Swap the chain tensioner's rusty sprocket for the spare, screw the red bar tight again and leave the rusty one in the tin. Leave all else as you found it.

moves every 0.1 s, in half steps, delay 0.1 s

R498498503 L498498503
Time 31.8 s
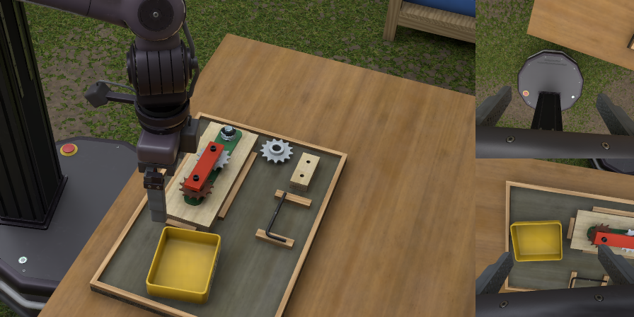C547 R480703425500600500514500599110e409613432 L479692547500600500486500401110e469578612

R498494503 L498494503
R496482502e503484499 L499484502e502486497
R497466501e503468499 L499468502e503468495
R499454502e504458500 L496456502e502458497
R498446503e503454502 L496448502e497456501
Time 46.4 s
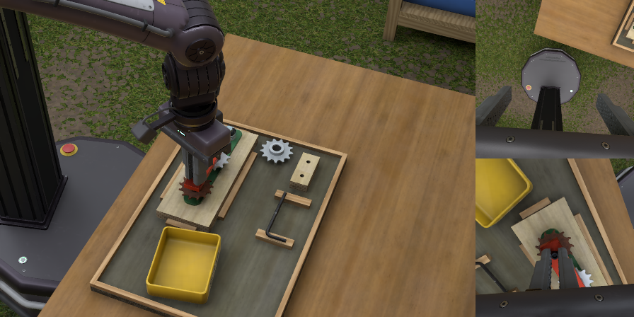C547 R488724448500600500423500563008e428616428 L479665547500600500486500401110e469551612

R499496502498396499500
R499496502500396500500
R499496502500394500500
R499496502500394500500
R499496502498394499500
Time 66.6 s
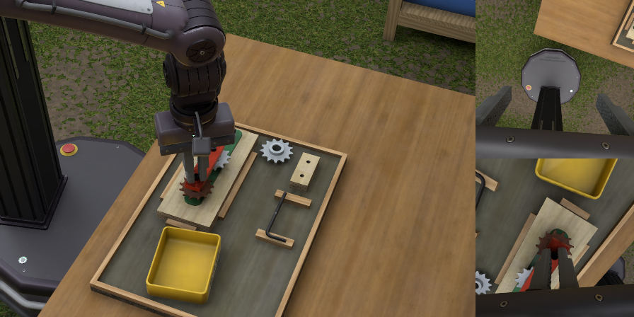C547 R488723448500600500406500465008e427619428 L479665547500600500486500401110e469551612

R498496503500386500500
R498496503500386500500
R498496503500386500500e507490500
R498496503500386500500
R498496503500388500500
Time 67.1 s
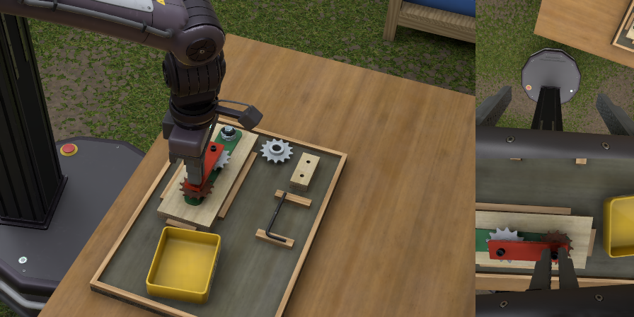C547 R489723448500600500488500401008e427617428 L479665547500600500486500401110e469551612

R498496503500388500500
R498496503500386500500
R499496502500386500500
R499496502500386500500e509492501
R497496501500412500500
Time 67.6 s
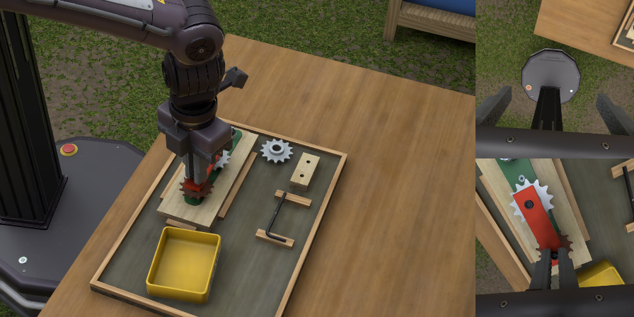C547 R488723448500600500582500443008e427616428 L479665547500600500486500401110e469551612

R499496502500458500500
hold
hold
hold
hold
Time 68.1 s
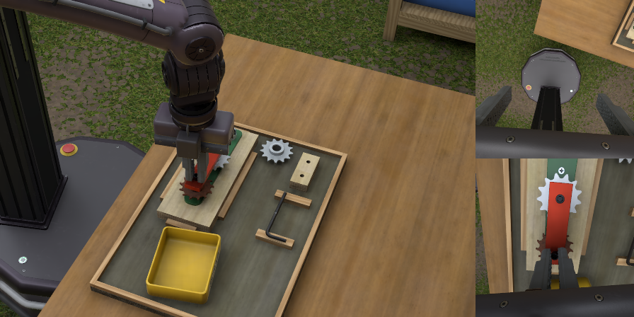C547 R488723448500600500598500480008e428615428 L479665547500600500486500401110e469551612

hold
R499494502
hold
hold
hold
R498494503500500500510
R498494503500500500508
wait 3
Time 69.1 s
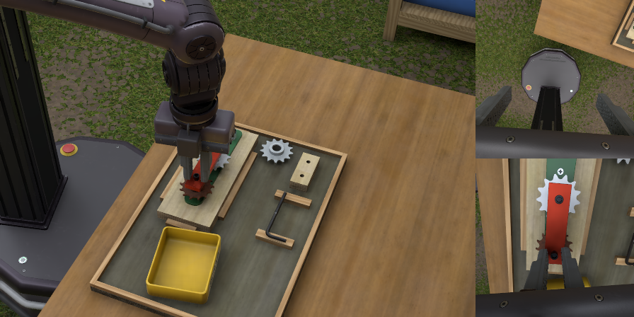C547 R489723448500600500598500480016e428615428 L479665547500600500486500401110e469551612

R497500501
R497500501500526500500
R497500501500572500500
R497498501499604502500
R499498502500612500500
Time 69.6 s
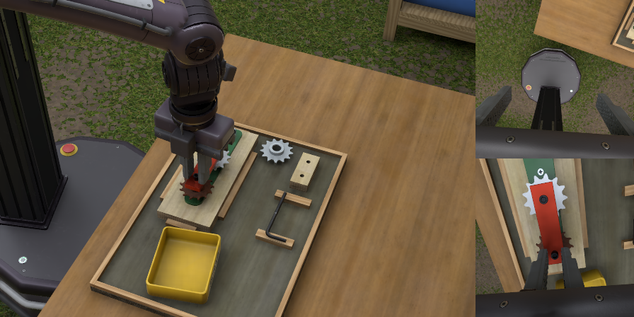C547 R488723448500600500585500447016e427616428 L479665547500600500486500401110e469551612

R498498503500614500500e507500500
R496498502500614500500
R501496503498614499500
R496498502500614500500
R496498502500612500500
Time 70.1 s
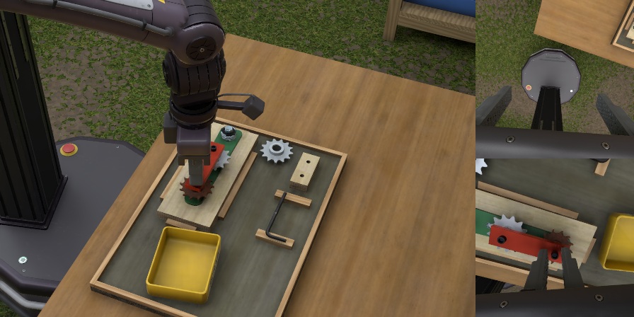C547 R489723448500600500491500400016e427617428 L479665547500600500486500401110e469551612

R499498502500612500500
R499498502500614500500
R499498502500614500500e504500500
R499498502500614500500
R499498502500614500500
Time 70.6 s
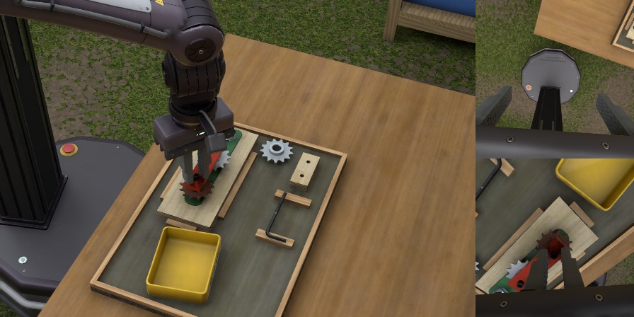C547 R488723448500600500408500461016e426618428 L479665547500600500486500401110e469551612

R499498502500614500500
R499498502500612500500
R496498502499612502500
R498498503499614502500e509500501
R501498503500614500500
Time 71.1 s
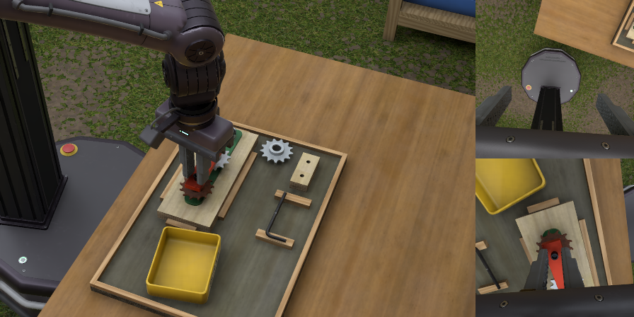C547 R488723448500600500423500564016e426620428 L479665547500600500486500401110e469551612

R499498502500614500500
R496498502500614500500
R498498503498614499500
R499498502500612500500
R499498502500612500500e504498500
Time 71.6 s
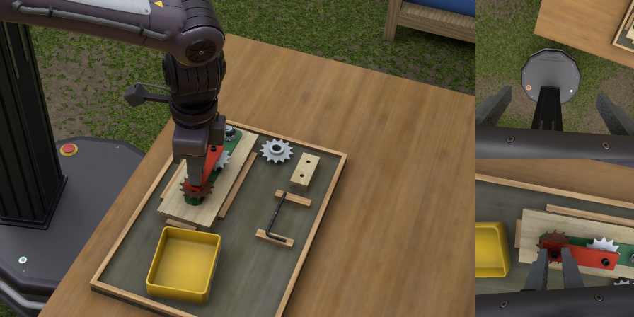C547 R488723448500600500521500598016e425621428 L479665547500600500486500401110e469552612

R497498501500588500484
R498498503500542500500
R498498503
hold
hold
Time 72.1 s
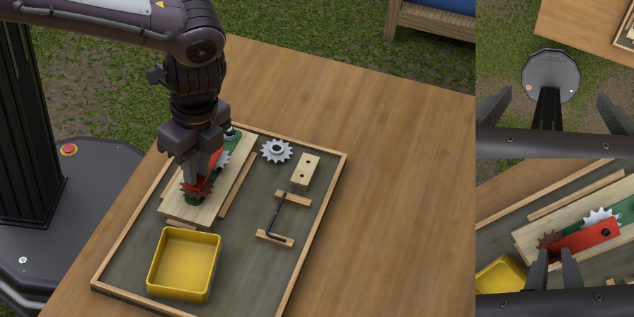C547 R489723448500600500566500575013e426621428 L479665547500600500486500401110e469551612

hold
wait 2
R499498502500474500500
R499498502500428500500
R499498502500396500500
R499498502500388500500
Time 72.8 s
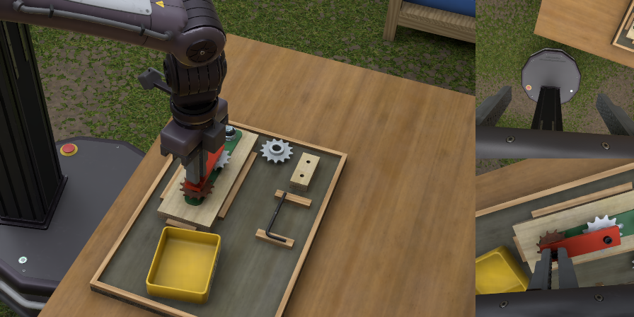C547 R489723448500600500545500589008e426621428 L479665547500600500486500401110e469551612

R499498502500388500500
R499498502501386498500e503492499
R499498502501386498500
R499498502498386499500
R499498502498386499500
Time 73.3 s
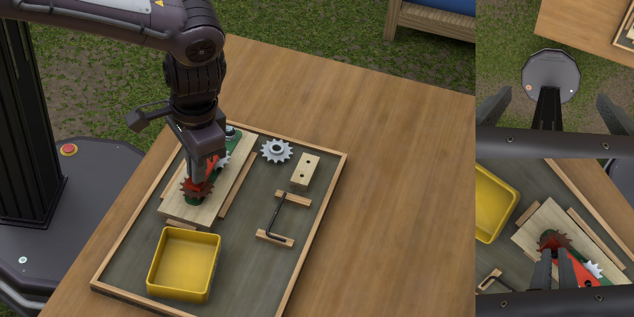C547 R489723448500600501442499581008e426620428 L479665547500600500486500401110e469551612

R499498502500386500500
R498498503500388500500e507490500
R498498503500388500500
R498498503500386500500
R498498503500386500500
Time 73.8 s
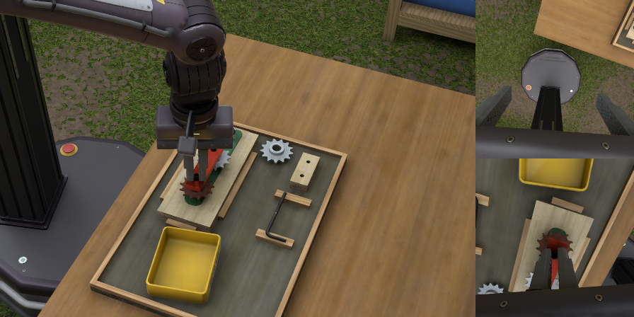C547 R489723448500600500401500486008e427618428 L479665547500600500486500401110e469552612

R498498503500386500500
R496498502500386500500
R496498502500386500500
R497498501500388500500e509492501
R499498502500388500500
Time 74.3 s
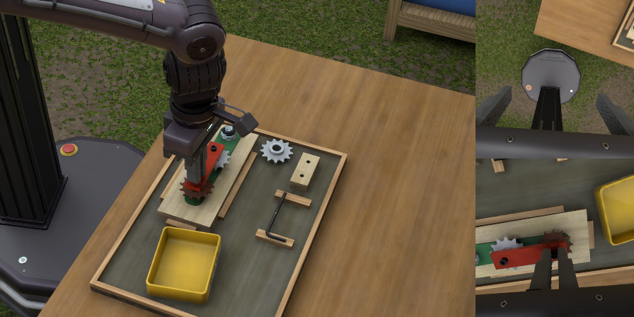C547 R489723448500600500467500406008e427618428 L479665547500600500486500401110e469551612

R499498502500386500500
R499498502500386500500
R497498501500386500500
R497498501500386500500
R497498501500388500500e510490499
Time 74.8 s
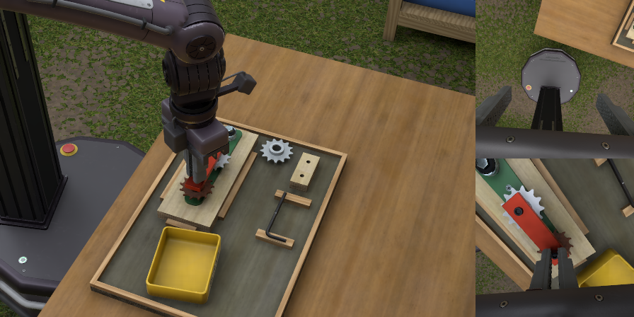C547 R489723448500600500569500427008e427617428 L479665547500600500486500401110e469551612

R497498501500414500500
R499498502500458500500
hold
hold
hold
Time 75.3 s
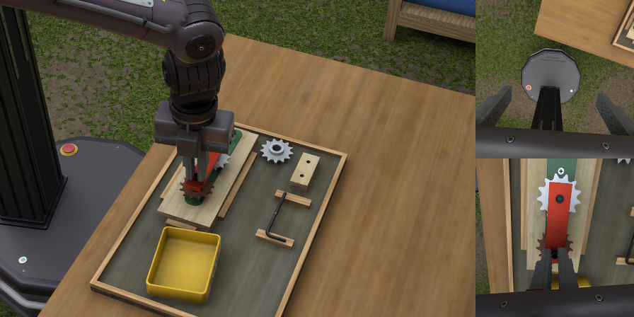C547 R489723448500600500598500480008e428615428 L479665547500600500486500401110e469551612

R497498501500500500510
R497498501500500500509
hold
hold
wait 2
R500498504500526500500
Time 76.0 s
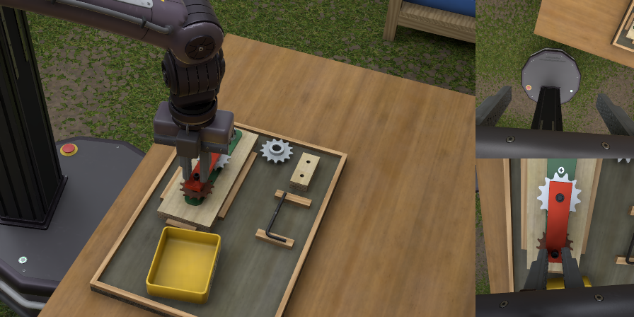C547 R488723447500600500598500480017e427615428 L479665547500600500486500401110e469551612

R500500504499572502500
R498500503497604501500
R499498502498612499500
R499498502501614498500
R497498501501614498500e503500499
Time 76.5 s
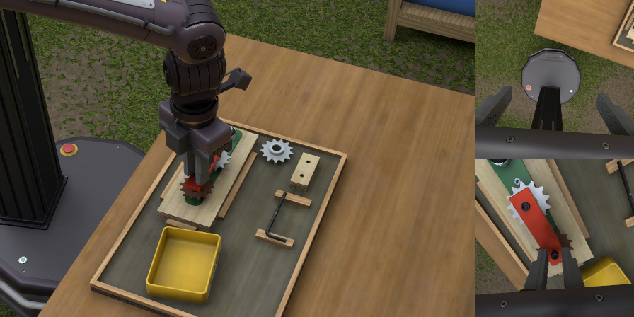C547 R489723448500600500563500422017e427617428 L479665547500600500486500401110e469551612

R497498501500612500500
R501496503500614500500
R498498503500614500500
R498498503500614500500
R496498502500614500500
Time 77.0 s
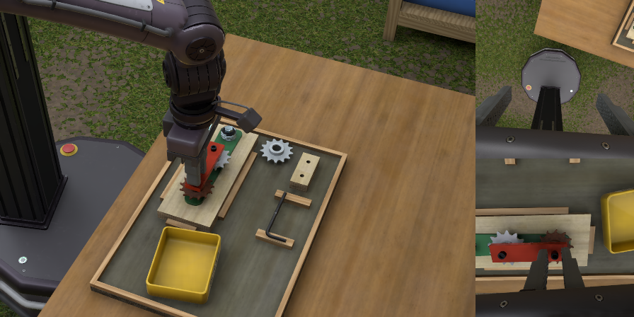C547 R489723448500600500460500408017e427618428 L479665547500600500486500401110e469551612

R499498502500612500500
R499498502500614500500e504500500
R499498502499614502500
R501498503500612500500
R496500502500612500500
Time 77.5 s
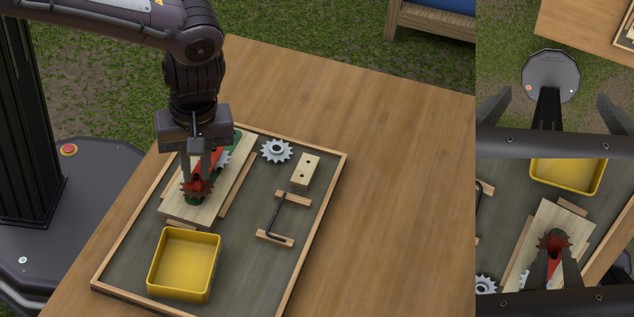C547 R489723448500600500400500493017e426619428 L479665547500600500486500401110e469551612

R497498501500614500500
R499496502500614500500
R498498503500614500500e504502500
R498498503500614500500
R501498503500612500500
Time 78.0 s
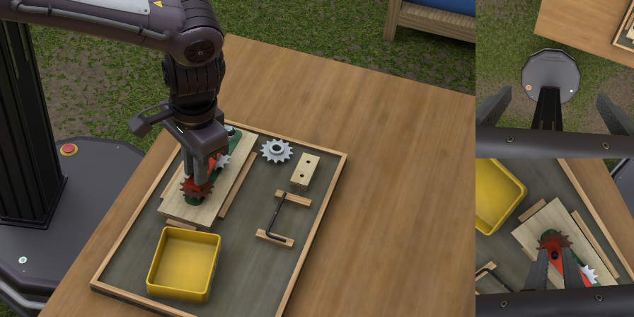C547 R488723448500600500448500585017e425620428 L479665547500600500486500401110e469551612

R499498502500612500500
R499498502500614500500e504500500
R497498501500614500500
R499498502500588500483
R496498502500540500500
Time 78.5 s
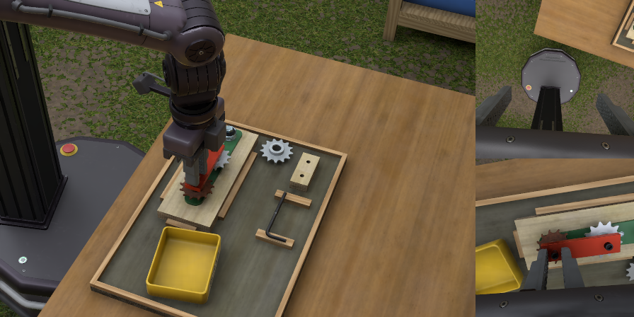C547 R489723448500600500552500586017e425621428 L479665547500600500486500401110e469551612

R498498503500510500500
hold
hold
hold
R499498502500476500500
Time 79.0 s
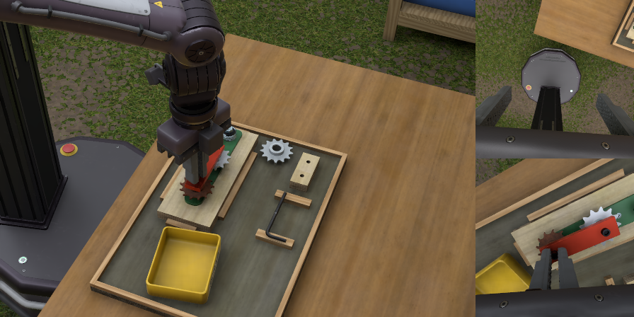C547 R489723448500600500567500575008e425621428 L479665547500600500486500401110e469552612

R499498502500434500500
R499498502500406500500
R499498502500398500500
R499498502498398499500e509492501
R499498502498398499500
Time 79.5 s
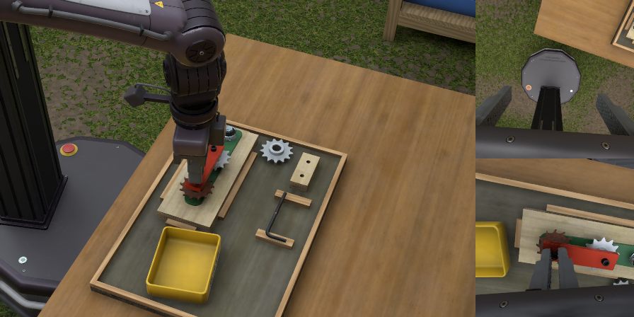C547 R489723448500600500500500600008e425621428 L479665547500600500486500401110e469552612

R499498502500398500500
R499498502500398500500
R498498503500398500500
R498498503500398500500
R498498503500400500500
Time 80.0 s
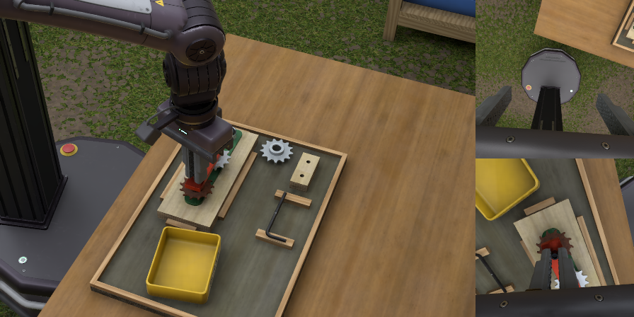C547 R489723448500600500417500555008e426620428 L479665547500600500486500401110e469551612

R498498503500398500500e509492501
R498498503500398500500
R498498503500398500500
R498498503500398500500
R498498503500398500500
